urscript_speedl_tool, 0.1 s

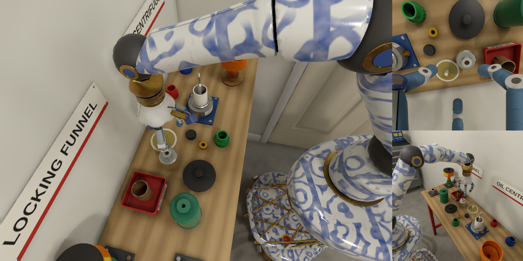R -111 485 283, 1 100 1, -82 1 -57, 72, tips 0 -44 147, 38 22 147, -38 22 146. Base. Camera 665, -5 86 50, 100 6 0

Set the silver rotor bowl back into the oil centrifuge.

speedl(in_tool([0.022, 0.056, 0.161, 0.04, 0.00, -0.56]), a=5)
rq_move(125)
set_thumb([0.000, 0.000, 0.000])
set_index([0.000, 0.000, 0.000])
set_middle([0.000, 0.000, 0.000])
set_base([0.000, 0.000, 0.00])
